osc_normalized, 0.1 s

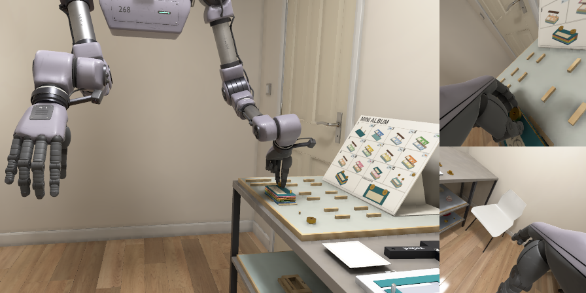R 606 -172 991, 0 0 -100, 100 0 0, 96, tips 15 -12 123, 26 105 124, 5 106 125, -16 106 122, -40 102 103. L 196 445 864, 0 0 -100, 97 -24 0, 30, tips 15 -24 124, 22 -69 125, 5 -70 125, -11 -40 66, -27 -38 59. Base. Camera 1258 -31 1154, -96 23 -15, 23 97 3

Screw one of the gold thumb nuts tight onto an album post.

[0.000, 0.000, 0.000, 0.000, 0.000, 0.000, -1.00, 0.000, 0.000, 0.000, 0.000, 0.000, 0.000, 0.000, 0.000, 0.000, 0.000, 0.000, 0.000, 0.000, 0.000, 0.000, -0.002, -0.003, -0.002, 0.000, 0.000, 0.000, 0.68, 0.000, -0.021, 0.000, -0.001, 0.019, 0.001, 0.000, 0.021, 0.000, 0.000, 0.000, 0.000, 0.000, 0.000, 0.000, 0.000, 0.000, 0.000]
